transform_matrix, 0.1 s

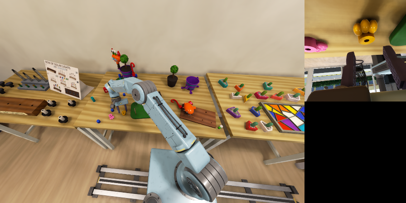R 418 477 48, -45 -18 -87, 37 -93 0, 43. Base. Camera 16 192 693, 63 6 -78, 10 -100 0
matrix: 0.812 0.366 -0.454 0.418 0.318 -0.931 -0.182 0.477 -0.489 0.003 -0.872 0.048; gripper: 0.043
base: 0.000 0.000 0.000

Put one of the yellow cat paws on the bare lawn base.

matrix: 0.814 0.362 -0.455 0.418 0.314 -0.932 -0.180 0.476 -0.489 0.003 -0.872 0.044
